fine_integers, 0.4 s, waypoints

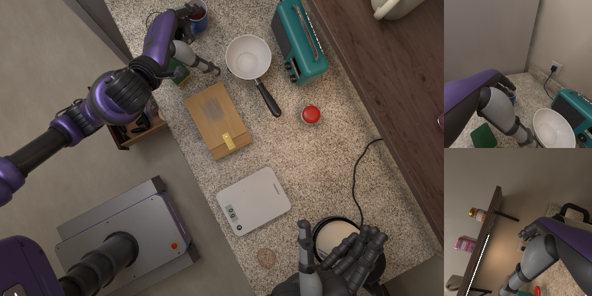R 899 -117 346, 63 75 17, 77 -59 -23, 168, tips 26 -18 216, 37 182 218, 7 183 219, -22 184 213, -49 181 180. L 855 523 157, 68 -12 -72, -20 -98 -2, 121, tips 26 18 216, 26 -182 217, 11 -76 130, -17 -71 115, -37 -69 104. Camera 725 160 1074, 2 5 -100, 89 -46 0
89901,-11747,34628,-15448,-5072,-16432,16800,2617,-1849,21619,3687,18234,21832,694,18310,21929,-2193,18380,21281,-4910,18072,18004,85545,52277,15721,28482,-3063,11481,12138,2633,1841,21615,2606,-18204,21700,1061,-7630,12995,-1711,-7057,11502,-3705,-6854,10400

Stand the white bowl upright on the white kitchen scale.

89905,-11732,34631,-15425,-5090,-16435,16800,2614,-1848,21619,3689,18234,21832,692,18310,21929,-2195,18379,21282,-4911,18071,18004,92158,44926,14814,27683,-5823,9905,12106,2647,1798,21663,2615,-18137,21747,1059,-7632,13008,-1723,-7059,11526,-3673,-6896,10372
